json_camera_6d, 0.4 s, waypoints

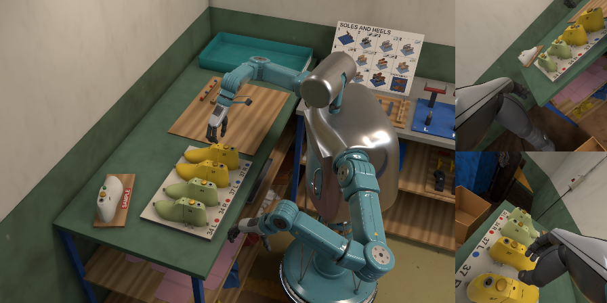R -36 -57 1920, 3 73 68, -65 53 -55, 30, tips 15 24 124, 24 69 125, 6 69 125. L 73 289 1534, 3 74 68, 93 24 -29, 96, tips 15 12 123, 21 -106 124, 4 -106 125. Base. Camera 2246, -3 -74 -67
{"right": {"position": [-0.036, -0.057, 1.920], "rotation": [0.762, 0.425, -0.489, -0.647, 0.529, -0.549], "gripper": 0.030, "thumb": [0.015, 0.024, 0.124], "index": [0.024, 0.069, 0.125], "middle": [0.006, 0.069, 0.125]}, "left": {"position": [0.073, 0.289, 1.534], "rotation": [0.378, -0.635, 0.674, 0.925, 0.238, -0.295], "gripper": 0.096, "thumb": [0.015, 0.012, 0.123], "index": [0.021, -0.106, 0.124], "middle": [0.004, -0.106, 0.125]}, "base": [0.000, 0.000, 0.000]}

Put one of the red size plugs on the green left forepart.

{"right": {"position": [-0.037, -0.057, 1.922], "rotation": [0.762, 0.423, -0.491, -0.647, 0.530, -0.549], "gripper": 0.030, "thumb": [0.016, 0.024, 0.124], "index": [0.024, 0.069, 0.125], "middle": [0.006, 0.069, 0.125]}, "left": {"position": [0.072, 0.288, 1.535], "rotation": [0.378, -0.633, 0.675, 0.925, 0.238, -0.295], "gripper": 0.096, "thumb": [0.015, 0.012, 0.123], "index": [0.021, -0.106, 0.124], "middle": [0.004, -0.106, 0.125]}, "base": [0.026, -0.041, 0.106]}
